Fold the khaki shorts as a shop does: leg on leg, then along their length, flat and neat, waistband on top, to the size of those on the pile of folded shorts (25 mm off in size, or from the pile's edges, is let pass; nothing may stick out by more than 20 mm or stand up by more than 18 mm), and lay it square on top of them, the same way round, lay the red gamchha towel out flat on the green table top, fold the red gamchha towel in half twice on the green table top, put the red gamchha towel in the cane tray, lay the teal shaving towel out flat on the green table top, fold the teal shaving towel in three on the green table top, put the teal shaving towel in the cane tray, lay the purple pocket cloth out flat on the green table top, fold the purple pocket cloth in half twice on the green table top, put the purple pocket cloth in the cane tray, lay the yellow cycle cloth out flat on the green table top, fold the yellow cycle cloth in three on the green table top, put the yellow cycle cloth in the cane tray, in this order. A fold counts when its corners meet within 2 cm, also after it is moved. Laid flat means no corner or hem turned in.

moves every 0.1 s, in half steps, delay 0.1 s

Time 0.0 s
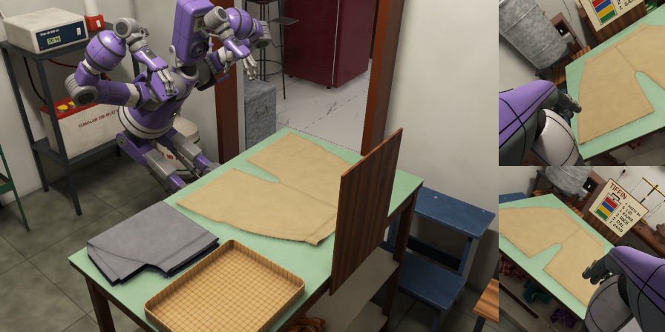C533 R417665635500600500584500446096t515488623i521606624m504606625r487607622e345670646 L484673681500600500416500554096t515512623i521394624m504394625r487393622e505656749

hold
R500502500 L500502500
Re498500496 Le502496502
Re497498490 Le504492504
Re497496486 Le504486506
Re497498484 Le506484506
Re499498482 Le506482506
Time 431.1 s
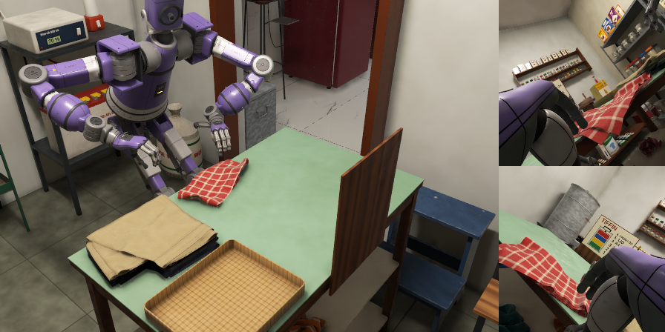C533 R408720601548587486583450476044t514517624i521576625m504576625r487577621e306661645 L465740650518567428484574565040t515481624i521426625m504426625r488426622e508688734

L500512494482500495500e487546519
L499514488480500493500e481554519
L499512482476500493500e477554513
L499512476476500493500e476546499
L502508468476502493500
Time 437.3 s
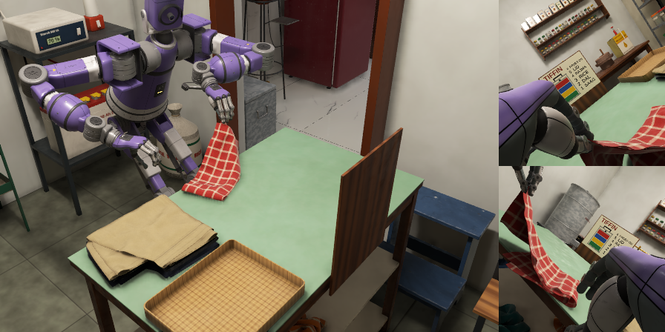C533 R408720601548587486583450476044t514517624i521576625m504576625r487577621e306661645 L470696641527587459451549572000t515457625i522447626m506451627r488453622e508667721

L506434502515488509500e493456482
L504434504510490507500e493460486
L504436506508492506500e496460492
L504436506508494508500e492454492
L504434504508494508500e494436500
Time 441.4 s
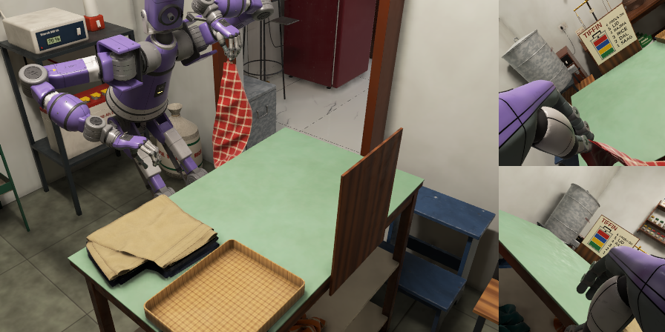C533 R408720601548587486583450476044t514517624i521576625m504576625r487577621e306661645 L477654679512599490422516560000t515456625i522447626m506451626r488453622e507626748

L500500530
L499500522
L501500512
hold
L500498500
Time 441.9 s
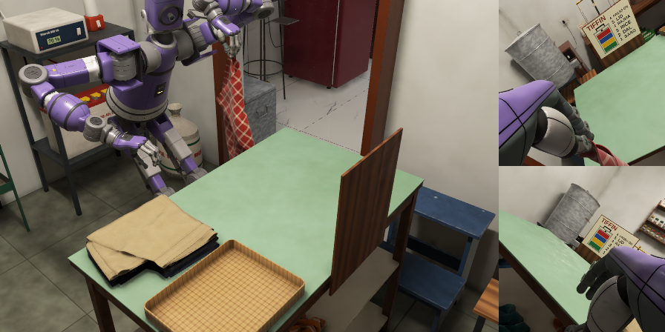C533 R408720601548587486583450476044t514517624i521576625m504576625r487577621e306661645 L477654684512599491421515559000t515456625i522447626m506451626r488453622e507626752

hold
hold
hold
hold
hold
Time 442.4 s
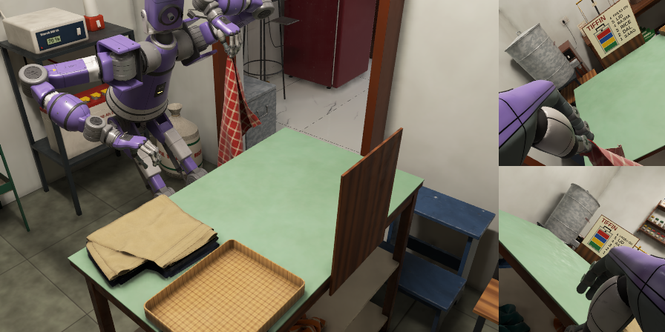C533 R408720601548587486583450476044t514517624i521576625m504576625r487577621e306661645 L477653684512599491421514559000t515456625i522447626m506451626r488453622e507626752

hold
hold
hold
hold
hold
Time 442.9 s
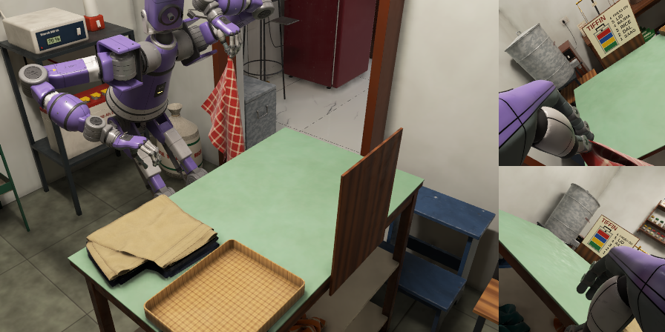C533 R408720601548587486583450476044t514517624i521576625m504576625r487577621e306661645 L477653684512599491421514559000t515456625i522447626m506451626r488453622e507626751

hold
hold
hold
hold
hold
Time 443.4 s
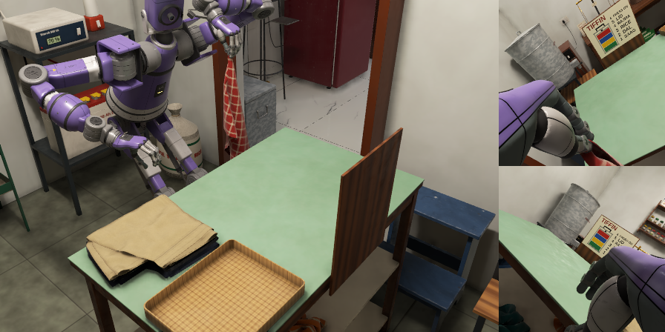C533 R408720601548587486583450476044t514517624i521576625m504576625r487577621e306661645 L477653684512599491421514559000t515456625i522447626m506451626r488453622e507626751

hold
hold
hold
hold
hold
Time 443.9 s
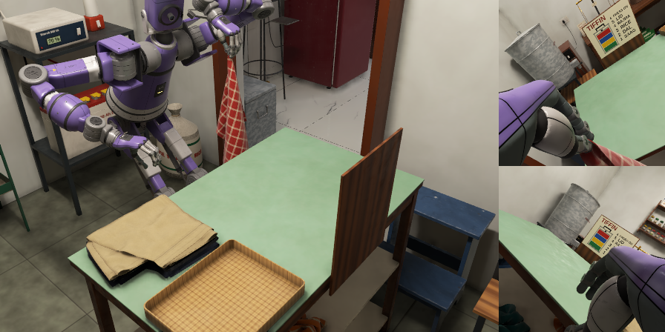C533 R408720601548587486583450476044t514517624i521576625m504576625r487577621e306661645 L477653684512599491421514559000t515456625i522447626m506451626r488453622e507626751

hold
hold
hold
hold
hold
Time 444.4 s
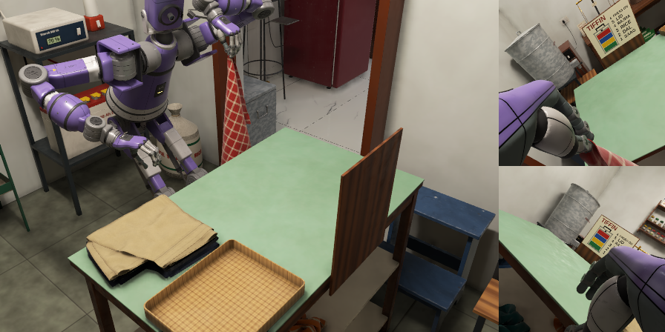C533 R408720601548587486583450476044t514517624i521576625m504576625r487577621e306661645 L477653684512599491421514559000t515456625i522447626m506451626r488453622e507626751

hold
hold
hold
hold
hold
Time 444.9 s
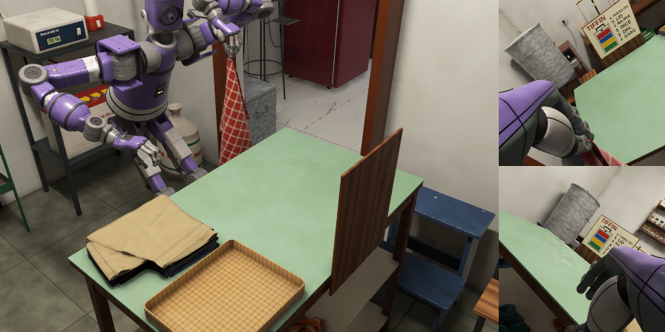C533 R408720601548587486583450476044t514517624i521576625m504576625r487577621e306661645 L477653684512599491421514559000t515456625i522447626m506451626r488453622e507626751

hold
hold
hold
hold
hold
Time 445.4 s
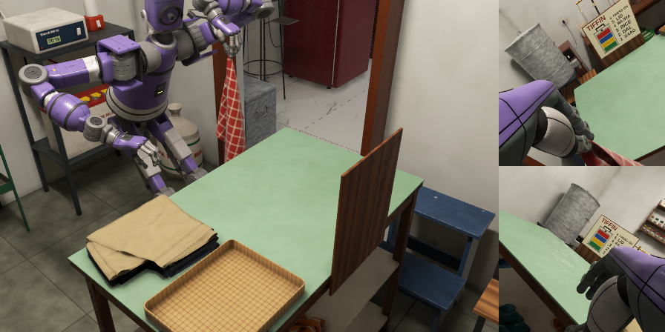C533 R408720601548587486583450476044t514517624i521576625m504576625r487577621e306661645 L477653684512599491421514559000t515456625i522447626m506451626r488453622e507626751

hold
hold
hold
hold
hold
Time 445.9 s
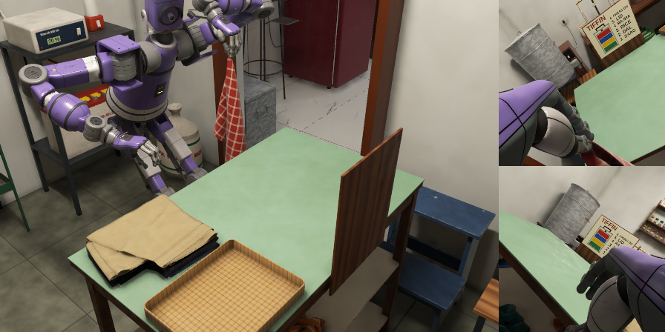C533 R408720601548587486583450476044t514517624i521576625m504576625r487577621e306661645 L477653684512599491421514559000t515456625i522447626m506451626r488453622e507626751

hold
hold
hold
hold
hold
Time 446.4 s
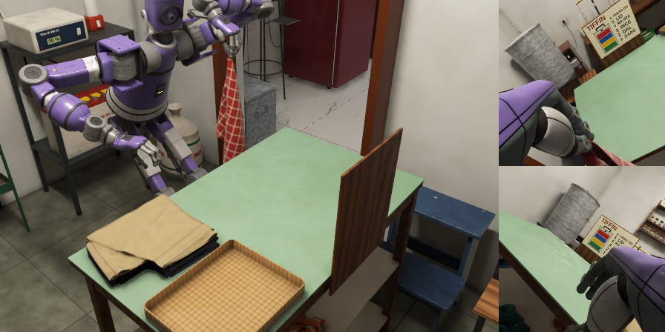C533 R408720601548587486583450476044t514517624i521576625m504576625r487577621e306661645 L477653684512599491421514559000t515456625i522447626m506451626r488453622e507626751

hold
hold
hold
hold
hold
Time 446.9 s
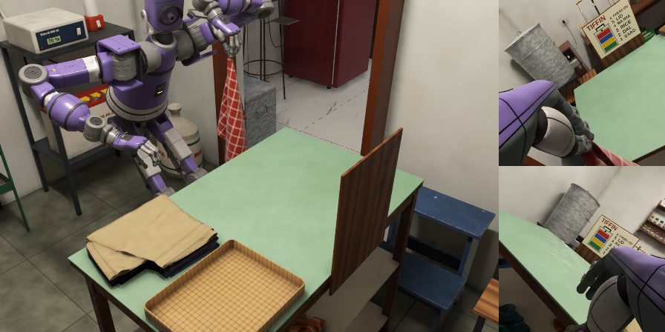C533 R408720601548587486583450476044t514517624i521576625m504576625r487577621e306661645 L477653684512599491421514559000t515456625i522447626m506451626r488453622e507626751

hold
hold
hold
hold
hold
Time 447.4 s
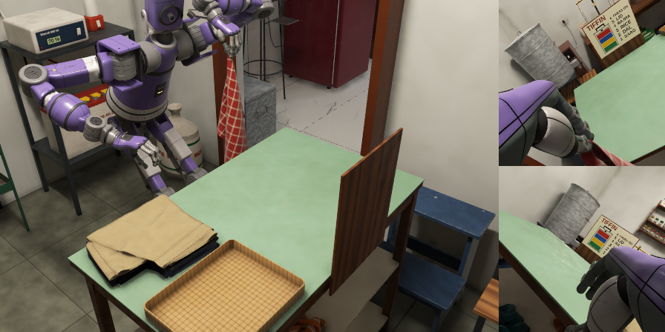C533 R408720601548587486583450476044t514517624i521576625m504576625r487577621e306661645 L477653684512599491421514559000t515456625i522447626m506451626r488453622e507626751

hold
hold
hold
hold
hold
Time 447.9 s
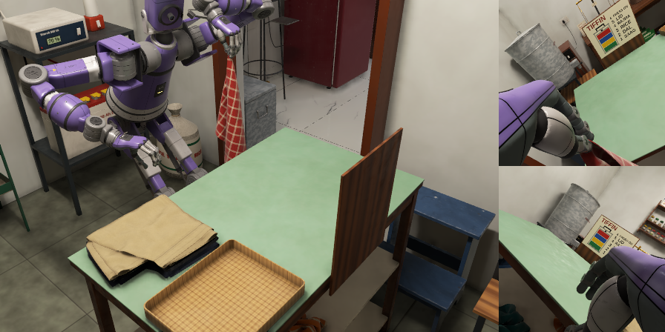C533 R408720601548587486583450476044t514517624i521576625m504576625r487577621e306661645 L477653684512599491421514559000t515456625i522447626m506451626r488453622e507626751

hold
hold
hold
hold
hold
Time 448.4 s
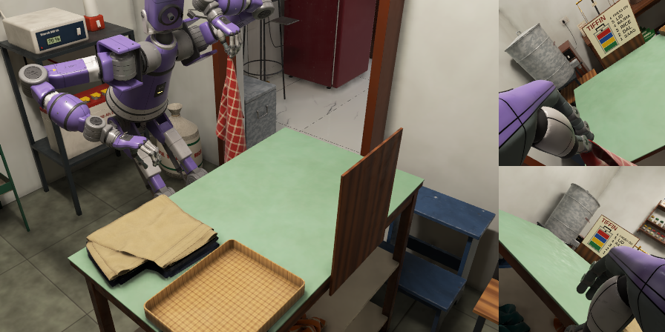C533 R408720601548587486583450476044t514517624i521576625m504576625r487577621e306661645 L477653684512599491421514559000t515456625i522447626m506451626r488453622e507626751

hold
hold
hold
hold
hold
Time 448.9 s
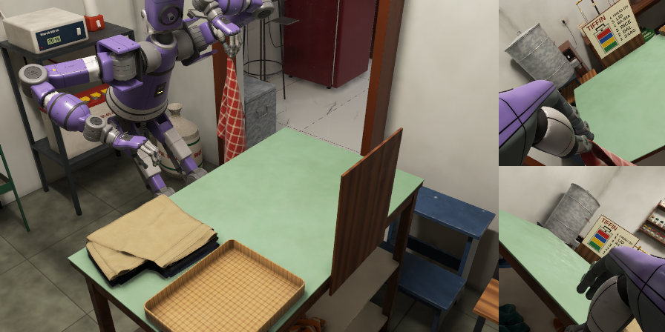C533 R408720601548587486583450476044t514517624i521576625m504576625r487577621e306661645 L477653684512599491421514559000t515456625i522447626m506451626r488453622e507626751

hold
hold
hold
hold
hold
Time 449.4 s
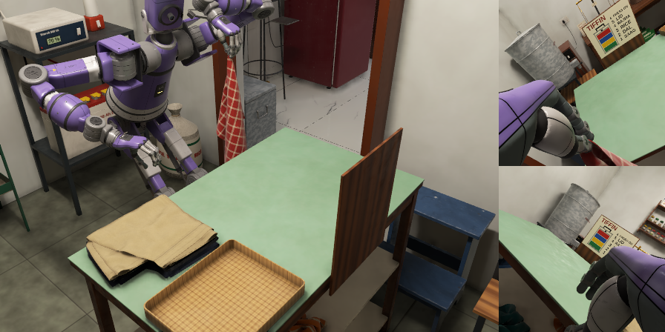C533 R408720601548587486583450476044t514517624i521576625m504576625r487577621e306661645 L477653684512599491421514559000t515456625i522447626m506451626r488453622e507626751

hold
hold
hold
hold
hold
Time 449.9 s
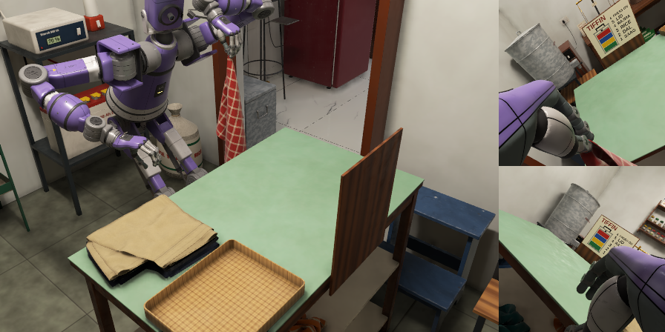C533 R408720601548587486583450476044t514517624i521576625m504576625r487577621e306661645 L477653684512599491421514559000t515456625i522447626m506451626r488453622e507626751

hold
hold
hold
hold
R505508510506504498500 L500500500500496500500
R509518519510510495500 L502502502500494500500
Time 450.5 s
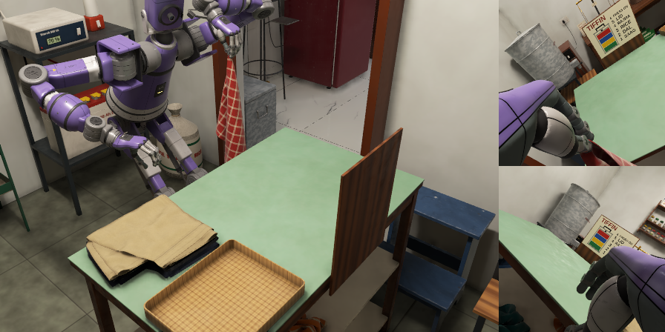C533 R408720601548587486583450476044t514517624i521576625m504576625r487577621e306662645 L477653684512599491420514559000t515456625i522447626m506451626r488453622e507626751

R514530529515514491500 L502502502500490500500
R518536537519518489500 L502502502500488500500
R521540543521518489500 L502500502500488500500
R518540541521518489500e497550516 L502500502500488500500
R514530531515514491500e499536512 L502500502500490500500
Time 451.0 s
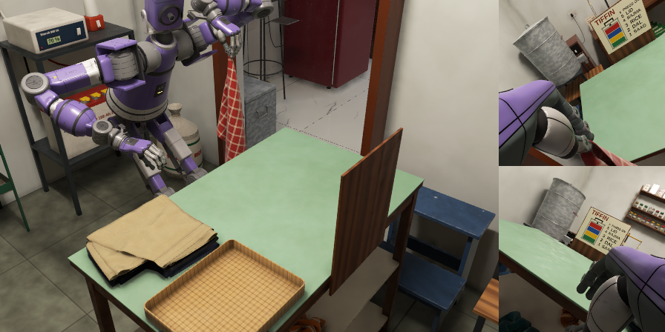C533 R413728610554584492574449457044t514517624i521576625m504576625r487577621e305674648 L478654684512599492415515551000t515456625i522447626m506452626r488453622e506624750

R511522523512510493500e502526506 L502502500500494500500
R507516518510506495500 L502502500500496500500
R503518514508506500500e506504494 L500500502500496500500
R501520510506508502500e512472467 L500500502500494500500
R509518519510510495500e526452438 L500500500500494500500e494490500
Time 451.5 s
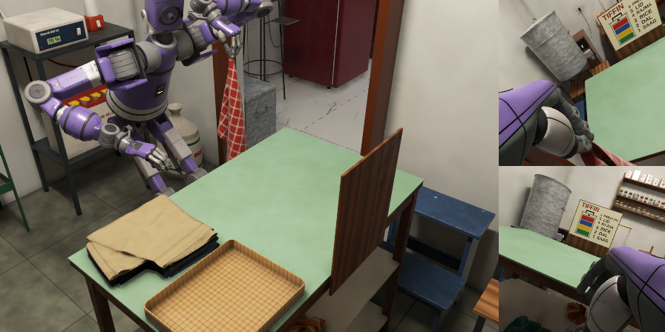C533 R415734615557582496568450446044t514517624i521576625m504576625r487577621e306676647 L478654685513599493413515547000t515456625i522447626m506452626r488453622e505624749

R518524533515512489500e549450413 L502502500500492500500e492486502
R523534543519516487500e572460398 L502502502500488500500e490482503
R523540545521518487500 L504500502500486500500
R521542547523518487500 L504502502500488500500e490484501
R521542547521518489500e598526424 L504502502500488500500
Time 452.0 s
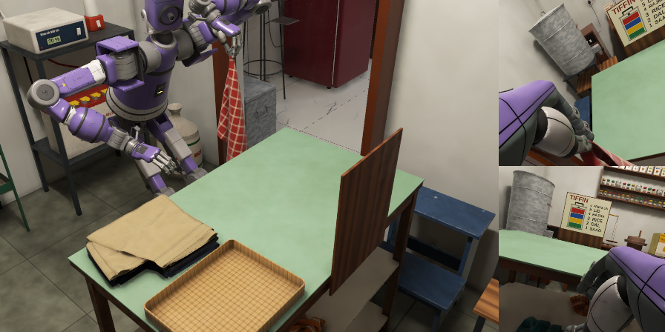C533 R420742624564577500555454431044t514517624i521576625m504576625r487577621e325668623 L479654685513599494409515538000t515456625i522448626m506452626r488453622e503620749

R519542547521520489500e595550444 L502502502500488500500
R519542545519520489500e580562463 L502502502500488500500
R521542545519518491500e569570480 L502500502500488500500
R521542547519516491500e556576497 L504500504500490502500
R521542549519516491500e543578509 L502502502500490502500e494492500
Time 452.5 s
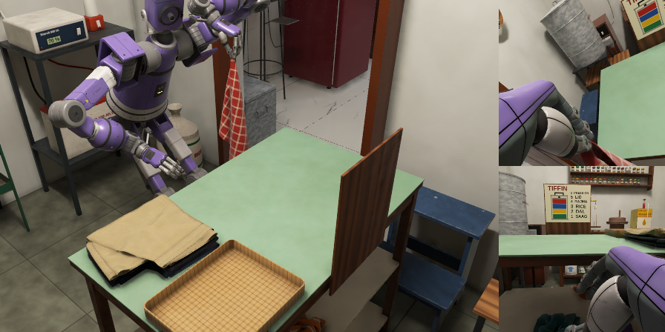C533 R425752637572570503539463415044t514517624i521576625m504576625r487577621e345685614 L479655685514599496405515529000t515456624i522448626m506452626r488453622e502618747

R519542549519516491500e535578518 L502502502500490500500
R519542549519516491500e537576522 L502502502500490500500
R519542549519516489500 L504502502500488500500e494490500
R521542549517516489500 L504502502500488500500
R521542549517518491500 L502502502500490500500e490488501
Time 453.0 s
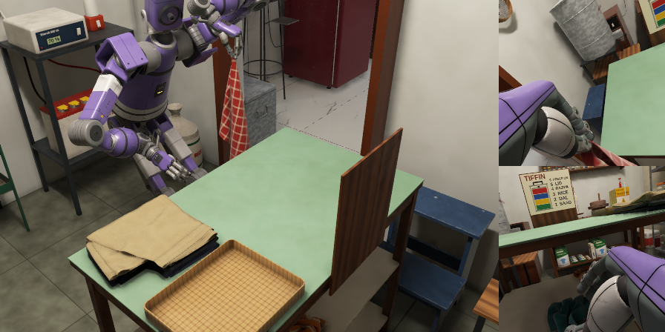C533 R431763649579562503522476406044t514517624i521576625m504576625r487577621e355704620 L480655686514599497403514519000t515456624i523448626m506452626r488453622e500616747

R521542551519518491500 L502502502502490502500e492490500
R521542553519516491500 L504502502500490502500
R519542553519516491500 L504502502500488500500e494490498
R521542553519516491500 L504504504500490500500
R519538547517516491500 L502502502500490500500
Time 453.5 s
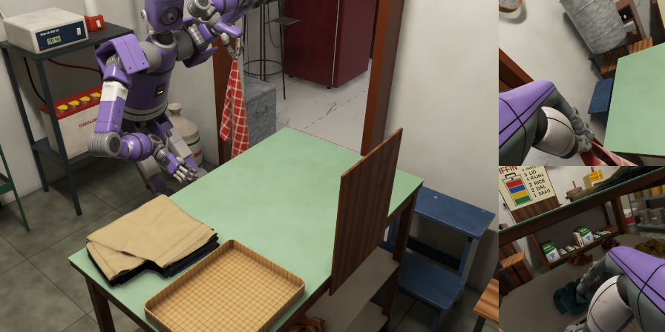C533 R436773662584554500506491401044t514517624i521576625m504576625r487577621e364720632 L481656687513599498401513510000t515456624i523448626m506452626r488453622e499614747

R514530539514512493500 L502502502500492500500e494492500
R510520525510508495500 L502500500500494500500
R505510512
hold
R500500500
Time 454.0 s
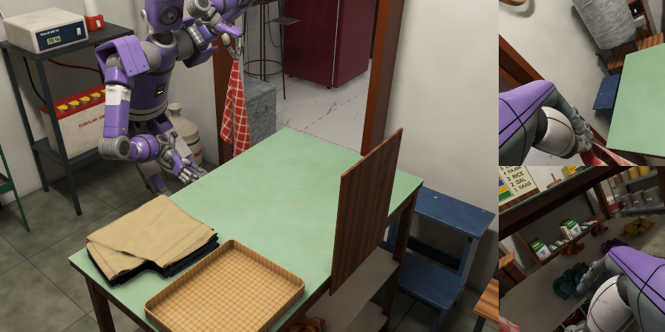C533 R440779669587550498498500400044t514517624i521576625m504576625r487577621e367726638 L482656687513599499401513506000t515456624i523448626m506452626r488453622e498613747

hold
hold
hold
hold
hold
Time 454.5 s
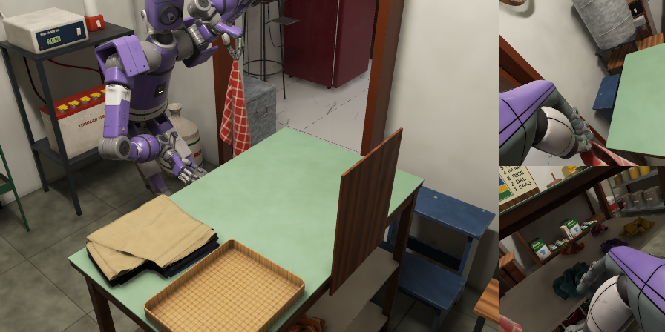C533 R439779670586550498498500400044t514517624i521576625m504576625r487577621e367726638 L482656687513599499401513506000t515456624i523448626m506452626r488453622e498613747

hold
hold
hold
hold
hold
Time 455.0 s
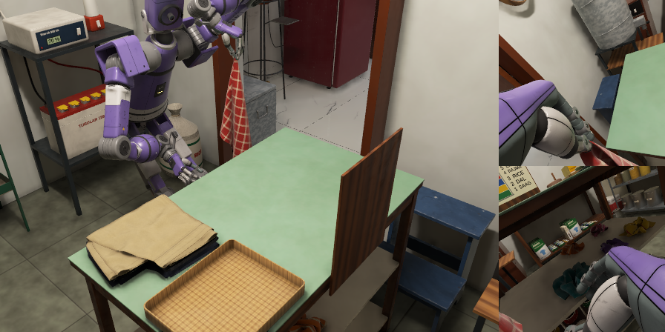C533 R439779669586550498498500400044t514517624i521576625m504576625r487577621e367726638 L482656687513599499401513506000t515456624i523448626m506452626r488453622e498613747

hold
hold
hold
hold
hold
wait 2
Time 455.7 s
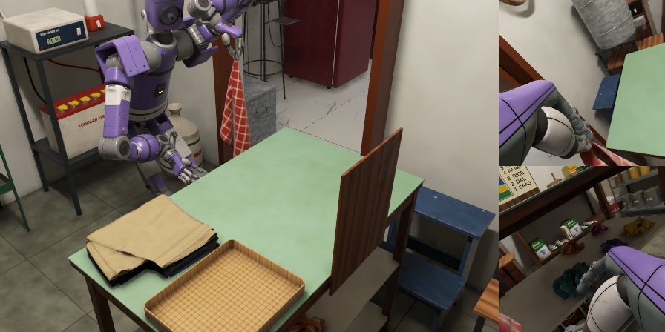C533 R439779669586550498498500400044t514517624i521576625m504576625r487577621e367726638 L482656687513599499401513506000t515456624i523448626m506452626r488453622e498613747

hold
hold
hold
hold
hold
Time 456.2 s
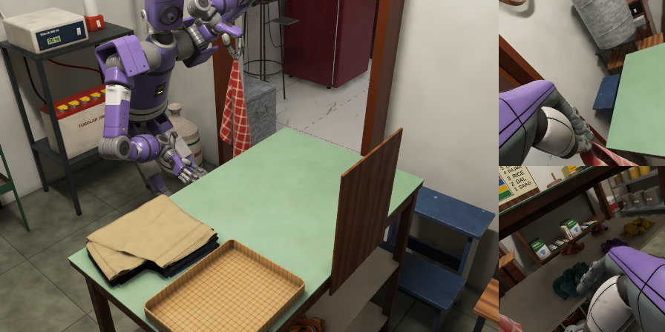C533 R439779669586550498498500400044t514517624i521576625m504576625r487577621e367726638 L482656687513599499401513506000t515456624i523448626m506452626r488453622e498613747

hold
hold
hold
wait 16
R500500502 L500500500500496502500
R500502504 L500500500498490504500
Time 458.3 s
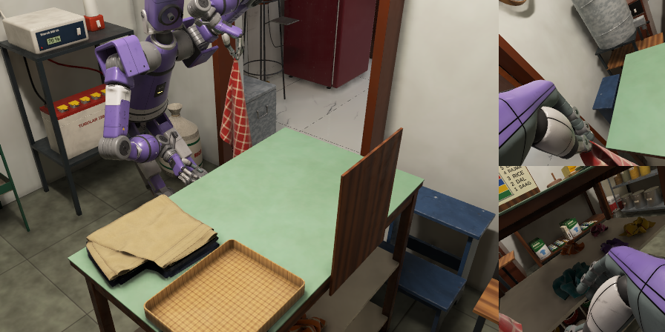C533 R439779670586550498498500400044t514517624i521576625m504576625r487577621e367726638 L482656687513599499401513505000t515456624i523448626m506452626r488453622e498613747

R502502508 L500500500496484508500
R503502510500502502500 L502500502496482508500e496494500
R503502510 L502500502497480510500
R501502510e510504505 L502498500497480510500
R501504510500500502500 L500500500497478510500e496496500
